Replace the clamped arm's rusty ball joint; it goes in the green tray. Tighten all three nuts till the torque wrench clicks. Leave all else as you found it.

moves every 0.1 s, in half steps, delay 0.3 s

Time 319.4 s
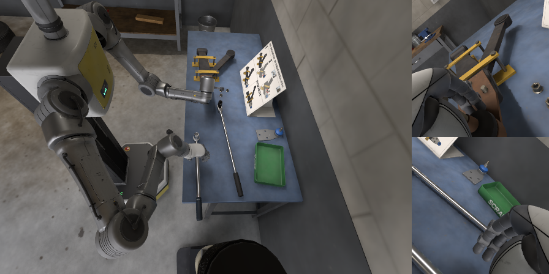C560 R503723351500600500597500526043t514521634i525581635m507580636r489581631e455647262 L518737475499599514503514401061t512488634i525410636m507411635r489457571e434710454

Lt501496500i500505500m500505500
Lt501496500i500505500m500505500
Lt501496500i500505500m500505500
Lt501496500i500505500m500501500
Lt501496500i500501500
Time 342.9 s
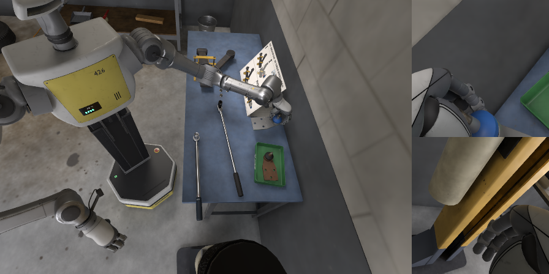C560 R428723266500600500576500435043t514521634i525581635m507580636r489581631e327647255 L612715406500600500405500531040t514478634i525422635m506422635r488453560e513687456

L443492526499514501500t501464488
L426490535499520501500t501464488
L411488539499524501500t501464488
L402488543500526503500t501464488
L398488544500528503500t501464488m500515496
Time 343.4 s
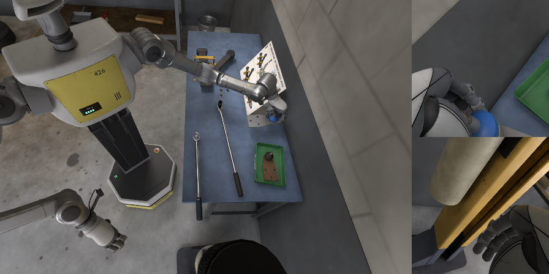C560 R428723266500600500576500435043t514521634i525581635m507580636r489581631e327646255 L603715411500600500408500539040t514478634i525422635m506422635r488453560e506688464

L398490544500530503500t501464488
L398490547500530503500t501464488
L398492550500532503500t501464488
L401492555500536503500t500464488
L406496562499542504500t500464488
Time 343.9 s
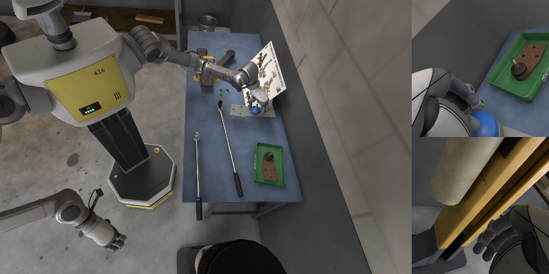C560 R427723266500600500576500435043t514521634i525581635m507580636r489581631e327647255 L578714422501600500420501560040t514478634i525422635m507422635r488453560e487686484

L410498569499548504500t500464488
L414500573500552503500t500464488
L417500576500554503500t500464488e444442551
L419500577500554503500t500464488
L419502577502556504500t500464488i498518496
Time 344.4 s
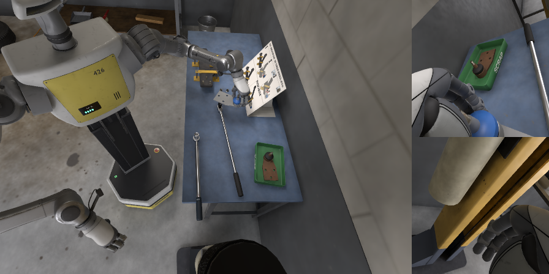C560 R427723266500600500576500435043t514521634i525581635m507580636r489581631e327647255 L555714438501600500448501586040t514478634i525422635m507422635r488453560e467674501

L419502577502556504500t500464488
L419500580500556503500t500464488
L419500580500554503500t500464488e461480512
L419502577500554503500t500464488i498518495e463500501
L422508575502554504500t500464488
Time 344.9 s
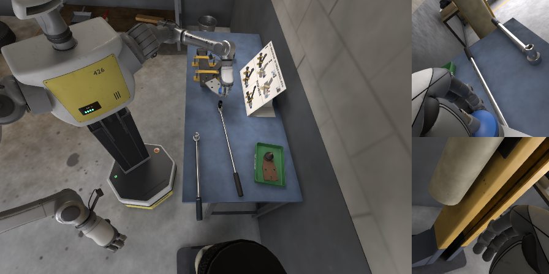C560 R427723266500600500576500435043t514521634i525581635m507580636r489581631e327647255 L535715458501600499494501600040t514478634i526422636m507422635r488453560e455663510

L435518563504546507500t500464488
L455534545507532513500t500464488
L474542525507518513500t500464487
L489540509t500464487
L494526503t500464488
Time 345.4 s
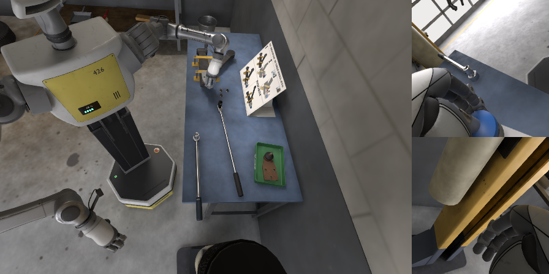C560 R427723266500600500576500435043t514521634i525581635m507580636r489581631e327647255 L519720475497600501534500594040t514478634i526422636m507422635r488453560e448661511

Lt499464488
L496496499503500500500t499464488
L497494500t499464488
Lt499464488
L499500501504500498500t499464488
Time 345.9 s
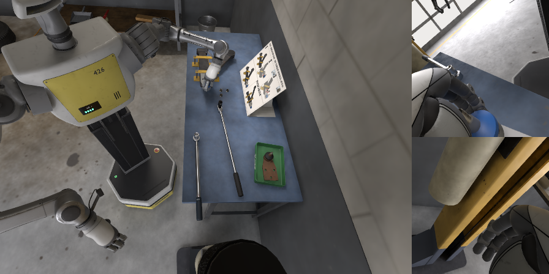C560 R427723266500600500576500435043t514521634i525581635m507580636r489581631e327647255 L517727476494600502537500593040t514478634i526422636m507422635r488453560e450662510

L500508500508502500500t499464488
L500510500510502501500t499464488
L499508499t499464488
L499504499t499464488
L499502499t499464488
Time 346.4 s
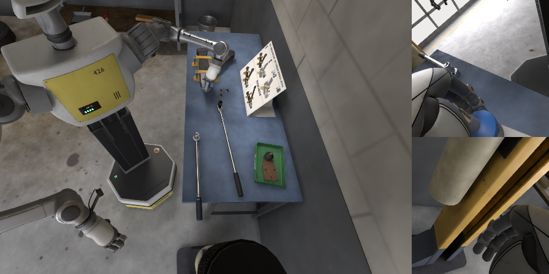C560 R427723266500600500576500435043t514521634i525581635m507580636r489581631e327647255 L518729476494600506538496592040t514478634i526422636m507422635r488453560e451663510

L499498501t499464488
L497496503t499464488
L493496502t499464488
L493498499t499464488
L494498497501500499500t499464488m500515496
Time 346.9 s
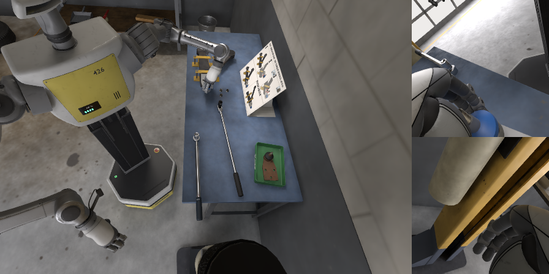C560 R427723266500600500576500435043t514521634i525581635m507580636r489581631e327647255 L518731476494600507538496592040t514478634i526422636m507422635r488453560e451663510

L498498496t499464488
L499498499t499464488
L499498501t499464488
L499502501t499464487
L499506501t499464487
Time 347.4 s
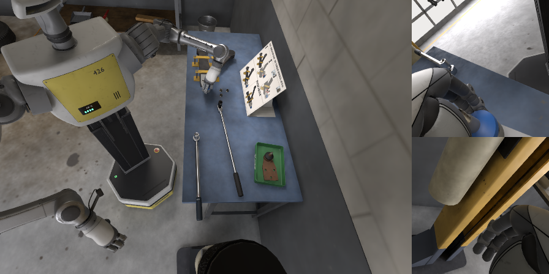C560 R427723266500600500576500435043t514521634i525581635m507580636r489581631e327647255 L518732476494600507538496592040t514478634i526422636m507422635r488453560e451664510

L497508500t499464487
L497510500t499464488
L497508500t499464488
Lt499464488
Lt499464488
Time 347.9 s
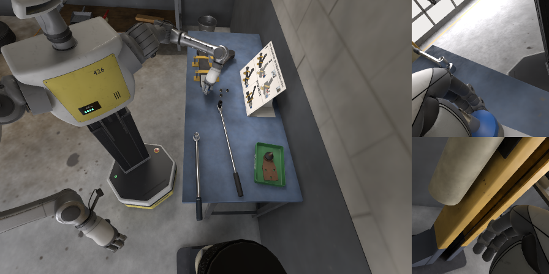C560 R427723266500600500576500435043t514521634i525581635m507580636r489581631e327647255 L518735476494600507538496592040t514478634i526422636m507422635r488453560e451665509

Lt499464488
Lt499464488
Lt499464488
Lt498464487
L499496501t498464487
Lt498464488
Lt498464488
Lt498464488
Lt498464488
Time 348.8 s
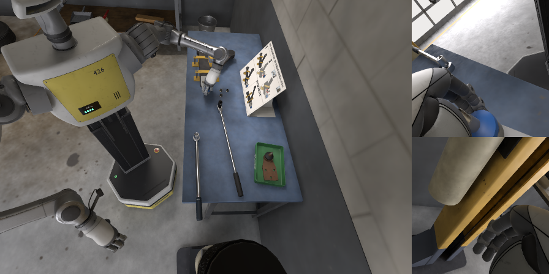C560 R427723266500600500576500435043t514521634i525581635m507580636r489581631e327647255 L518736476494600507538496592040t514478634i526422636m507422635r488453560e451666509

L497498500t498473493i499514497m500511497
L497498500500498500500t499490498i500505499m500504499
Lt500501500i500499500m500499500
L497496500500500500500
L497496500500504500500i499499500
L497498500500502500500t500501500m500500499
Lt500503500i500497500m500498500
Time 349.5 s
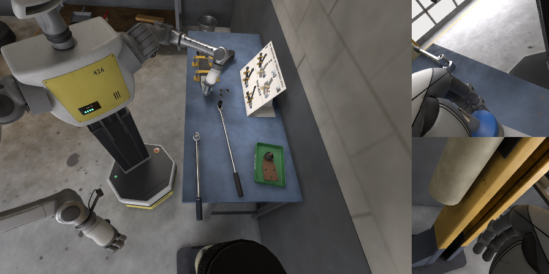C560 R427723266500600500576500435043t514521634i525581635m507580636r489581631e327647255 L518736476494600507537496593043t514480634i526421636m507420636r488453560e451666509

Lt499506500i500494500m500494500r500501503
Lt499507500i500491500m500490500r501503507
Lt499508500i500490500m500490500r501503507
L499496501t499506500r501502507
L499484501
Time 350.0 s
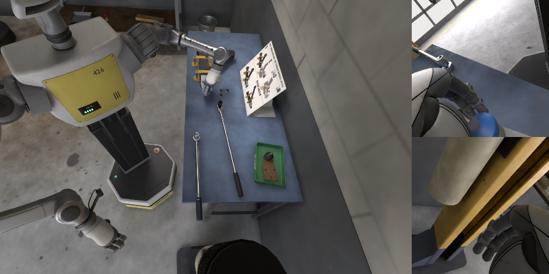C560 R427723266500600500576500435043t514521634i525581635m507580636r489581631e327647255 L518736476494600507538496592052t513484634i526416636m507416636r488454562e452666509

L499470501t500501500r500500503
L497454500
L496444502
L496434502r500500501
L499430501
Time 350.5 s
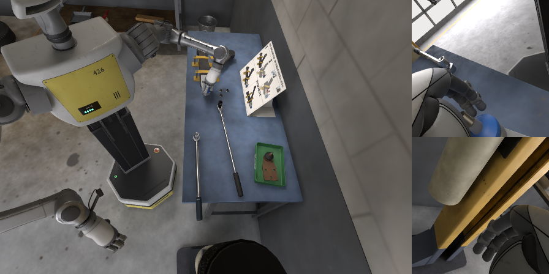C560 R427723266500600500576500435043t514521634i525581635m507580636r489581631e327647255 L518732476494600507538496592067t512491634i526408636m507408636r490456570e451663510

L499434501
L497446500500500500500
L497468500
hold
hold
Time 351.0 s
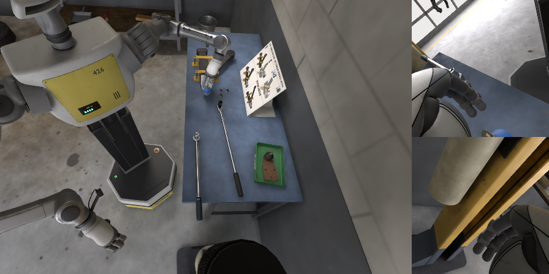C560 R427723266500600500576500435043t514521634i525581635m507580636r489581631e327647255 L518716476494600507538496592067t512490634i526408636m507408636r490456571e450655513

L499500501
hold
hold
L497490503496486496500t501496500i500502499m500504499
L500484506491472492500t501493500i500505499m500507499e453538486
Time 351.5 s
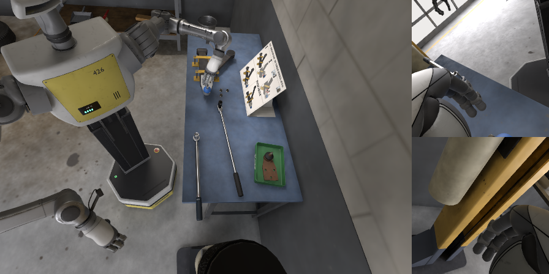C560 R427723266500600500576500435043t514521634i525581635m507580636r489581631e327647255 L518713476494600507538496592067t512490634i526408636m507408636r490456571e451655514

L503488511493454490500t502490500i500508500m500510500e444558475
L512498514497438494500t502489500i500510500m500511500e448560470
L522510521503422497500t502490500i500511500m500511500e451570459
L529518525503410497500t501491500i500511500m500511500e449574452
L533522529503402497500t501492500i500510500m500505500e448566453
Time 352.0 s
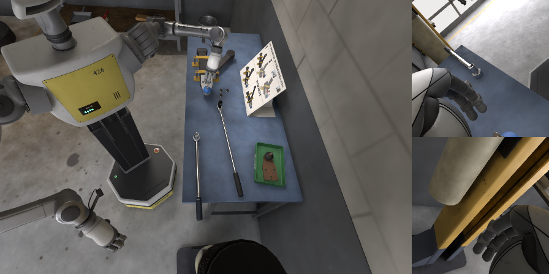C560 R427723266500600500576500435043t514521634i525581635m507580636r489581631e327647255 L519711478498600502509498600048t513481634i526415635m507418635r490456571e441663510

L535522530503400497500t500498500i500505500m500504500e453558453
L536522529503398497500t500498500i500504500m500503500e460562446
L536522529504398496500i499501500m499501500e470568436
L535524527504398496500t501491498i499505499m499504499r500500498e485578425
L535524527504398496500t500499500i500501500m500501500r499500500e502580422
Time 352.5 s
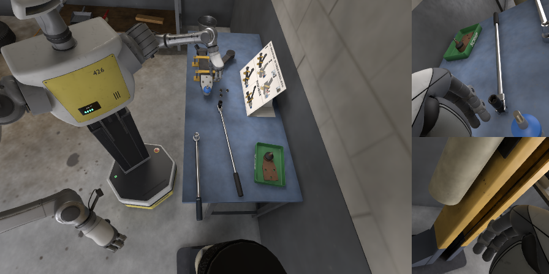C560 R427723266500600500576500435043t514521634i525581635m507580636r489581631e327646255 L528717485496600502431496572028t515472634i526428635m507428635r490456571e430680498

L538524527504398496500t500497500i500502500m500502500e519578422
L538522530507398496500t500493498i500504499m500504499r500500498e541580412
L536522529506398497500t500501500i500499500m500499500r501500500
L536528526506400497500t499503501
L527554518507414498500m500497501r500500502
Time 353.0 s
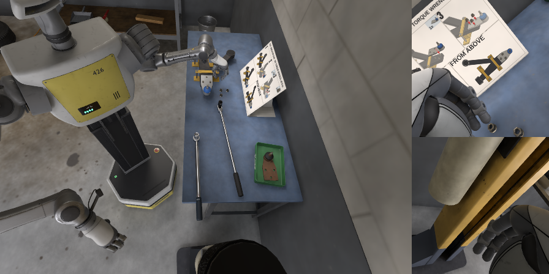C560 R427723266500600500576500435043t514521634i525581635m507580636r489581631e327647255 L537723492497600501400497490019t516467633i525432635m507431635r489456571e432699479

L516578509506430500500
L504586504501448499500
L500578503498462496500
L499562501500474497500
L499546499501482499500
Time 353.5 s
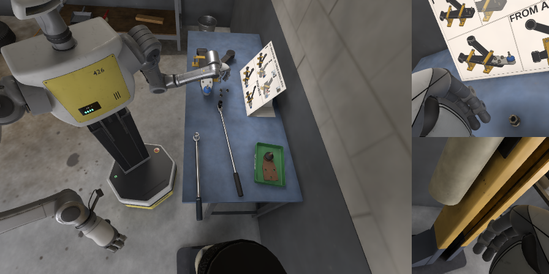C560 R427723266500600500576500435043t514521634i525581635m507580636r489581631e327647255 L543738496498600500430499429024t515470634i526430635m507430635r489456571e446713456

L500524500503490500500
hold
hold
hold
hold
